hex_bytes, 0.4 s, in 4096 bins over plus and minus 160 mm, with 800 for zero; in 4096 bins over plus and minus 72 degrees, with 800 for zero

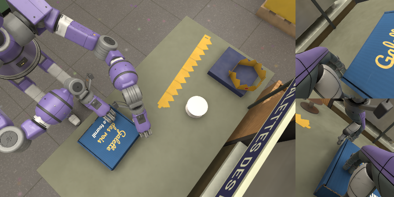R -203 949 256, 5 100 -5, 80 -7 -60, 66, tips 15 7 124, 21 88 126, 4 87 125, -13 88 122. L -39 965 180, 0 100 1, -40 0 92, 47, tips 15 -15 124, 21 -78 125, 4 -78 125, -12 -79 121. Base. Camera 1018, 0 95 32, 100 0 0

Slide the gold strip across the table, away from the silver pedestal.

7BB8A85EB79C823811AA18018BD80180071E8018017298028007298017BA7C460388780874CD6680174A8018008C68028008BD8028008D4801800800800
